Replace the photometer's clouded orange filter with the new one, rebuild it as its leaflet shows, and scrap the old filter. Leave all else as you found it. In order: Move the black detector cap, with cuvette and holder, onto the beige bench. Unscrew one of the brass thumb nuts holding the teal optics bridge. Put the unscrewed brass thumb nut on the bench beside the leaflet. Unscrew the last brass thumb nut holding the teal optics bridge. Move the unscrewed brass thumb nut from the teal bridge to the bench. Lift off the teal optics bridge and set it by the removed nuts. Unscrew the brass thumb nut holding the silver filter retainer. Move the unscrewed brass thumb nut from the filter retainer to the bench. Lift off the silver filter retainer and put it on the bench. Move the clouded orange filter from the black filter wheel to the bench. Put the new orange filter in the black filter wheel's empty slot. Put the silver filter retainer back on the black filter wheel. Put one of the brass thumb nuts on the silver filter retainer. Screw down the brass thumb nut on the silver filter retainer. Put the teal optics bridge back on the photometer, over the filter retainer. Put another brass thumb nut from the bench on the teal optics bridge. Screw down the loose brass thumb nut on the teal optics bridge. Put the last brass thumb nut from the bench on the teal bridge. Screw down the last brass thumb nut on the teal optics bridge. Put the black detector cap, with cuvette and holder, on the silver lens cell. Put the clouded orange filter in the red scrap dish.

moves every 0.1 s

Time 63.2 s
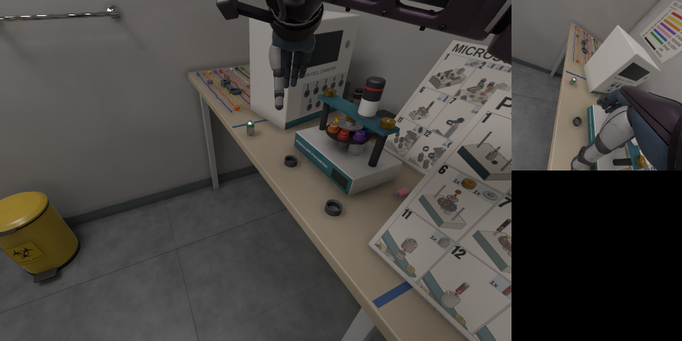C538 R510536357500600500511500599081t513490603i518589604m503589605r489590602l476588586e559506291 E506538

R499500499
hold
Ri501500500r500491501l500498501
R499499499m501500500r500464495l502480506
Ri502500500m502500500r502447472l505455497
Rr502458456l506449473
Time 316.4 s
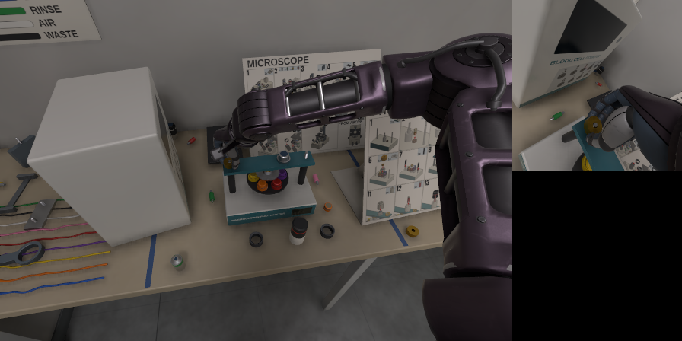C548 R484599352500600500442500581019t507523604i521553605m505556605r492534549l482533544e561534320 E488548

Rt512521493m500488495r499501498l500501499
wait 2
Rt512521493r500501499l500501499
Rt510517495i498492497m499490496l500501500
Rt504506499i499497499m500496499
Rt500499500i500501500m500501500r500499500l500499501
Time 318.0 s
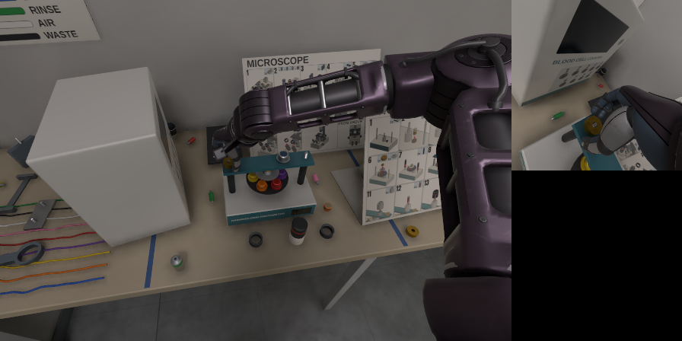C548 R484599352500600499439500579037t512514604i521564605m506564605r492534554l482533549e561534320 E488548

hold
R499499499
R500490499500499500500
R502479498
R512480496500497500500
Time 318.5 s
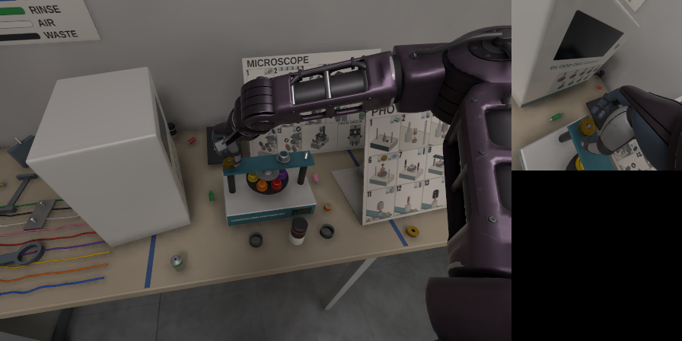C548 R485593352500600500438500578037t512515604i520564605m506564605r492534555l482533550e563532319 E488548

R523487494500495500500
R536495492500492500500e537498482
R546501489500489500500
R550505488500486500500
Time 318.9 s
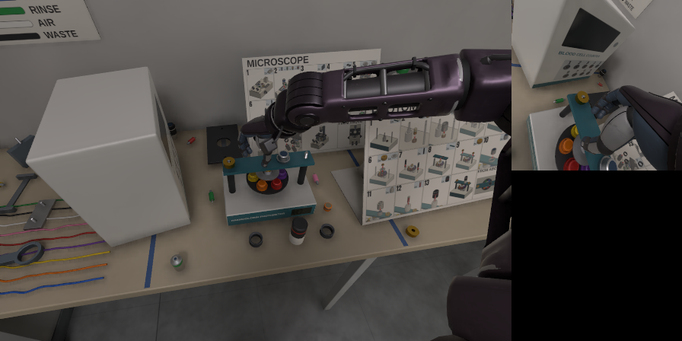C548 R502592348500600500427500569037t512515604i520564605m506564605r492534555l482533550e578531311 E488548

R550507488500485499500
R550510488500484499500
R550511489500482500500
R550512489499481500500
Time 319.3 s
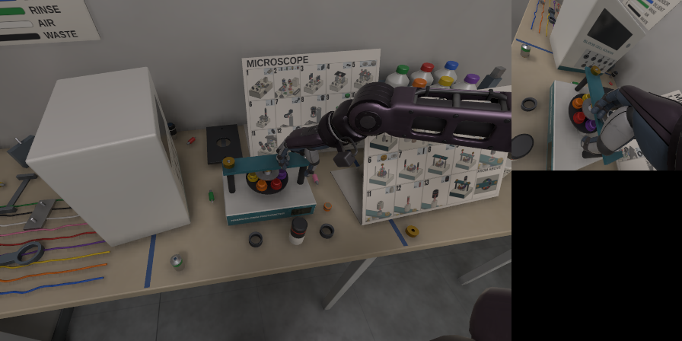C548 R524596343500600501413499548037t512515604i520564605m506564605r492534555l482533550e596539297 E488548

R550513489499481499500
R550514489500481499500
R550515489500481499500
R549515489499481499500
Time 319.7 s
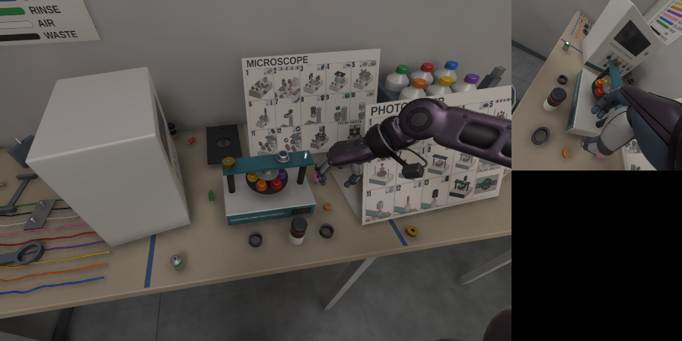C548 R546602339500600501402500522037t512515604i520564605m506564605r492534555l482533550e606547284 E488548

R549516489499481499500
R549516490500482499500
R550517489500482499500
R549517489499484499500
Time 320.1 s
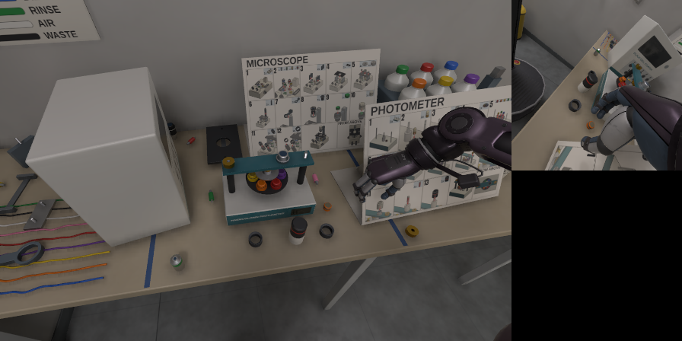C548 R567609334499600501400499495037t512515604i520564605m506564605r492534555l482533550e609551277 E488548

R548518490499485499500
R547520490499487499500
R544520490499490499500
R539519492499493499500
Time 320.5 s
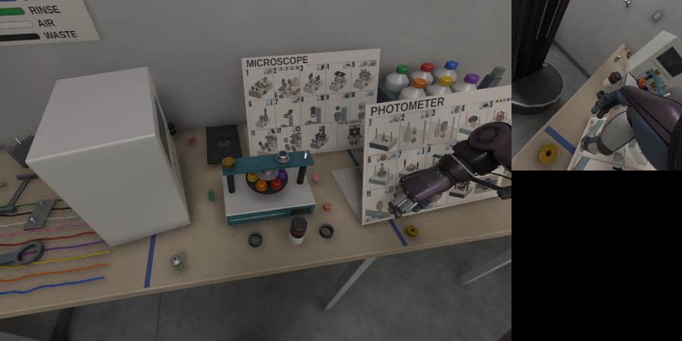C548 R587618330499600501402499479037t512515604i520564605m506564605r492534555l482533550e609553275 E488548

R532518493
R522516495e499500506
R512513497e499499506
R505507499
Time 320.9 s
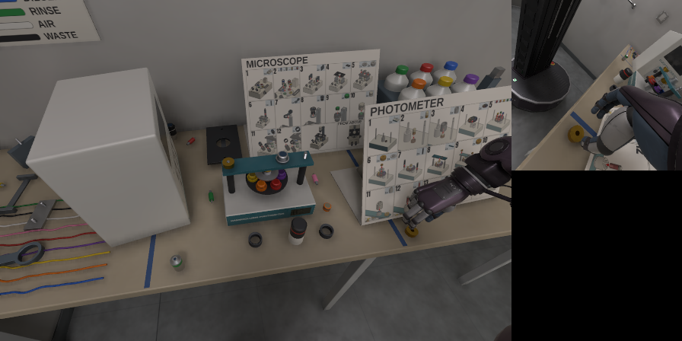C548 R595624328499600500403499477037t512515604i520564605m506564605r492534555l482533550e608553277 E488548

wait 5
R499499500
hold
hold
R499509500
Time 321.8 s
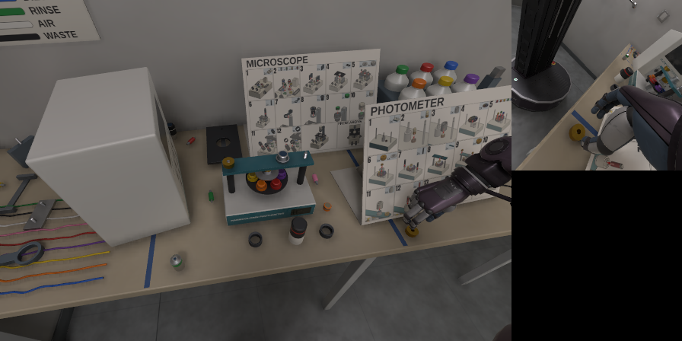C548 R596624328500600500403500477037t512515604i520564605m506564605r492534555l482533550e608553278 E488548

R500517499500499499500
R500520499
R499520500
R499517500
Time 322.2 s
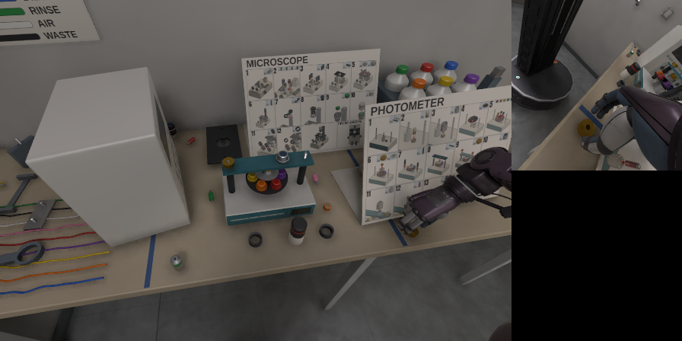C548 R596633328500600500403500476037t512515604i520564605m506564605r492534555l482533550e607555281 E488548

R499511499
R500505499
R499501499
hold
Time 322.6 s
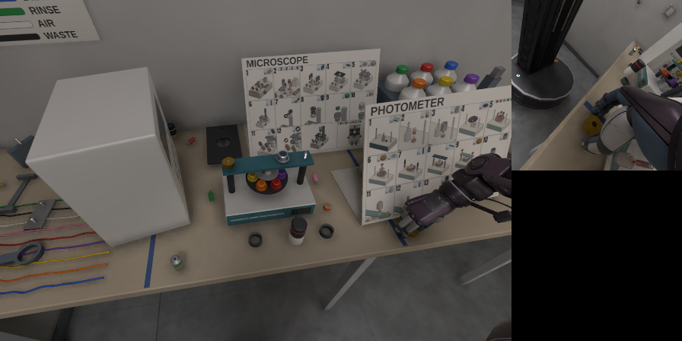C548 R596636328500600500403500476037t512515604i520564605m506564605r492534555l482533550e606556283 E488548

hold
Rt501505500i500495500m499496500
hold
Ri500495500m500496500
Rt500503500i500495500m500496500
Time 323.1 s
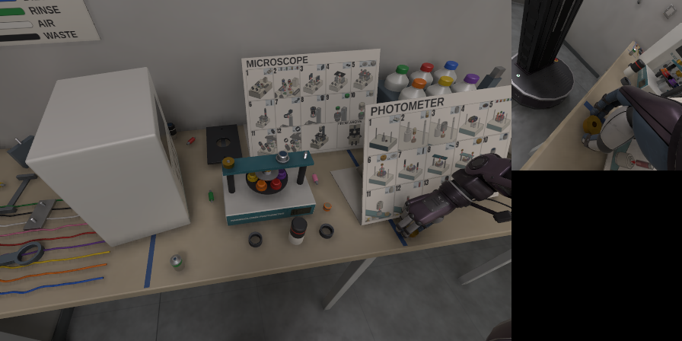C548 R596636328501600500403500476029t513519604i520560605m505561605r492534555l482533550e606556283 E488548

Rt500503500i500495500m500496500
Rt500503500i500495500m500496500
Rt500499500i501500500m500496500
Ri500501500m500496500
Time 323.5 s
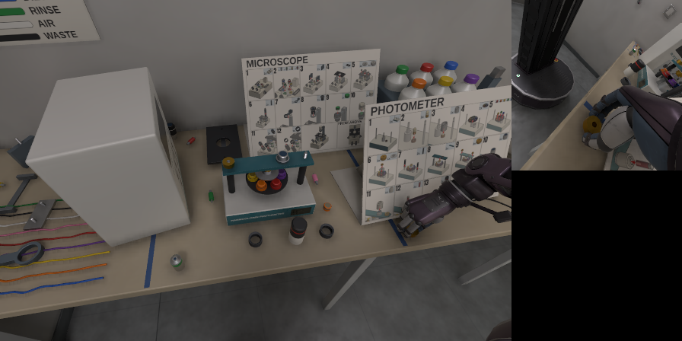C548 R596636328500600500403500476024t513520604i520556606m505557605r492534555l482533550e606556283 E488548

Rt500505499i499497499m500500499
Rt501512498i499494499m500498499r500500498l500500499
Rt501510498l501500498
Rt501510498i500494499m500496499r500500497
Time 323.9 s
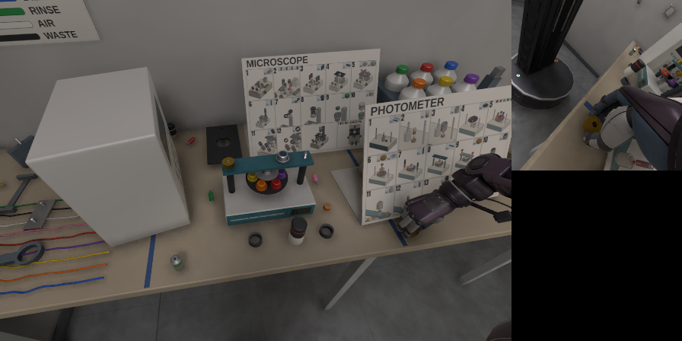C548 R596636328500600500403500476022t513521604i520555605m505556605r492534554l482533549e606556283 E488548

Rt501510498l501501498
Rt501511497i499493498m500495498r500500498l500500498
Rr500500498l500500498
Rt501512497r500500498l500500498
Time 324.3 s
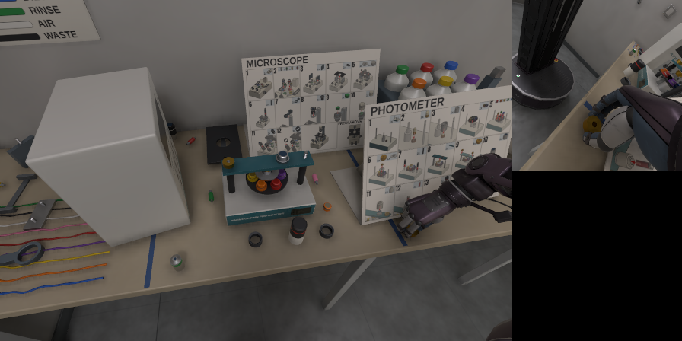C548 R596636328500600500403500476021t512521604i520555605m505556605r492534551l482533546e606556283 E488548

Rr500500498
Ri499493498r500500498l500501498
R499497500t502513497m500495498r500501498
R498485500501502500500
R497471500501504500500i498492498l500501499
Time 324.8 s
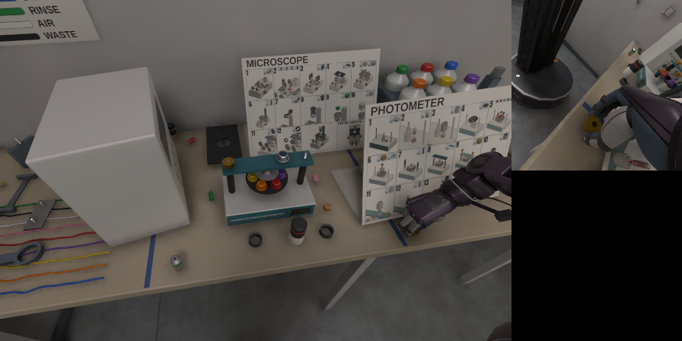C548 R596633328500600500403500477021t512521604i521555605m505556605r492534548l482534544e607555281 E488548

R492459503500507500500r500501499
R484453506499510500500
R476454510500513500500t502515496m499494498
R470456513500515500500r499501499
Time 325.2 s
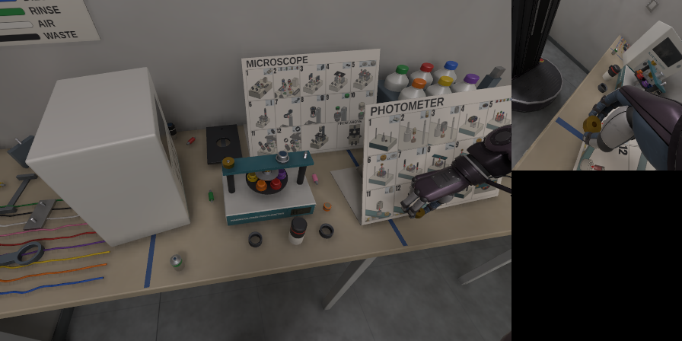C548 R590615331501600501400501491021t513521604i520555606m505556604r492535547l482535543e610553273 E488548

R465460515500517500500i499491497
R462465516500518501500
R459469518500519501500
R457471519500519501500
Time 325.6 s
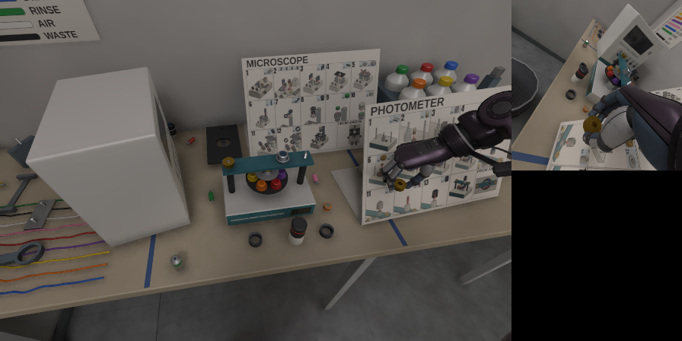C548 R574599338501600500402501518021t513521604i520555605m504555604r491536547l482535543e610551273 E488548

R455475520500519501500
R454479521500518500500
R452481521500517500500
R452484521500516501500e486485526
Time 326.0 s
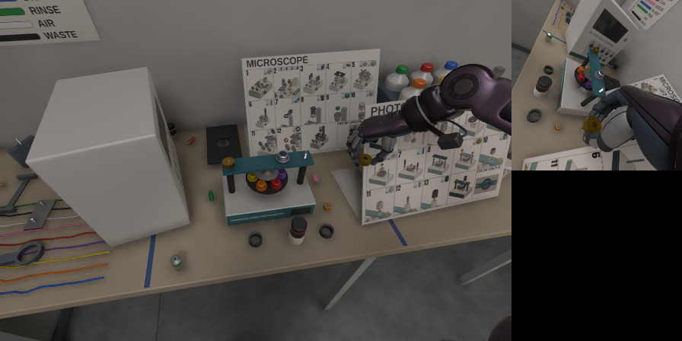C548 R555590347501600500410501543021t513521604i520555605m504555604r491536547l482535543e607547281 E488548

R451488521500514501500
R452493521500512500500
R457502519500508500500
R465508515501504500500
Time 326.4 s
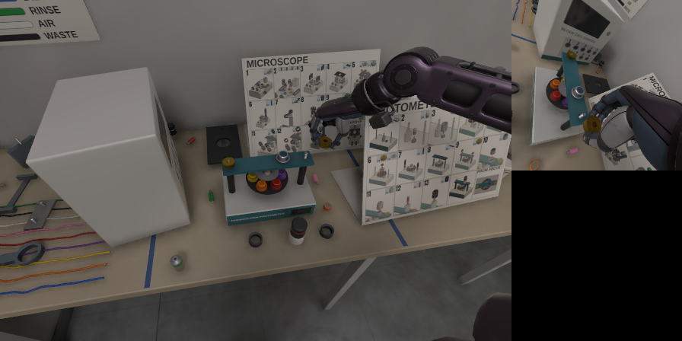C548 R535587356501600499418501558021t513521604i520555605m504555604r491536547l482535543e598541295 E488548

R478514509
R490515504
R497510500
hold
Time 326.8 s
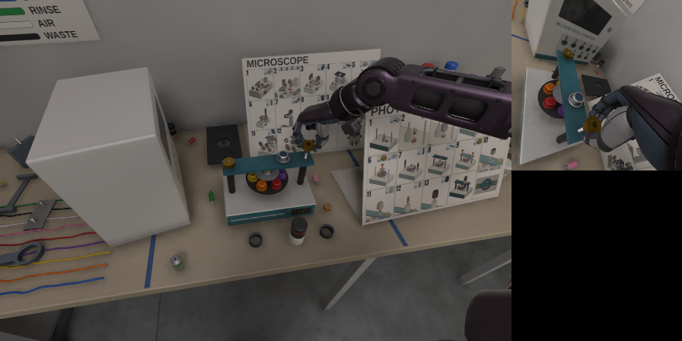C548 R529592359501600500419501559021t513521604i520555605m504555604r491536547l482535543e594542299 E488548

hold
R500500499
hold
R499501499500501501500
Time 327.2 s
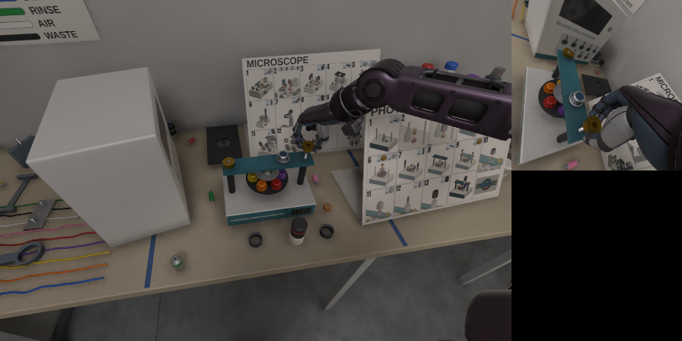C548 R530592359501600500419501559021t513521604i520555605m504555604r491536547l482535543e594542299 E488548

R499502498
R499503498
R499504499
R499504499
